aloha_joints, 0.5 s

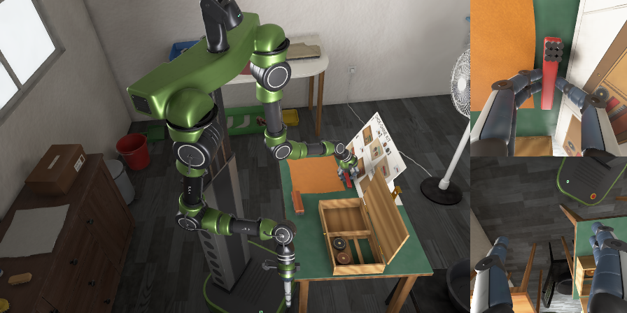R joints -15 -21 116 -39 -85 -105, 353 -219 949, 0 0 -100, -50 87 0, 126, tips 0 -75 146, 12 74 147, -12 74 147. L joints 54 -3 74 30 -34 136, 348 532 800, 5 3 -100, 87 50 6, 19, tips 0 19 146, 12 -17 147, -12 -17 147. Torso joints 800. Base. Camera 617 -752 2151, -45 58 -67, 84 53 -11
[0.946, -0.047, 1.288, 0.531, -0.594, 2.370, 0.15, 0.000, 0.019, 0.146, 0.012, -0.017, 0.147, -0.012, -0.017, 0.147, -0.260, -0.368, 2.031, -0.673, -1.475, -1.831, 1.00, 0.000, -0.075, 0.146, 0.012, 0.074, 0.147, -0.012, 0.074, 0.147, 0.800, 0.000, 0.000, 0.000]

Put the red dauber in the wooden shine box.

[0.946, -0.055, 1.312, 0.519, -0.610, 2.384, 0.01, 0.000, -0.003, 0.136, 0.012, 0.000, 0.140, -0.012, -0.001, 0.140, -0.260, -0.368, 2.031, -0.673, -1.475, -1.831, 1.00, 0.000, -0.075, 0.146, 0.012, 0.074, 0.147, -0.012, 0.074, 0.147, 0.799, 0.000, 0.000, 0.000]
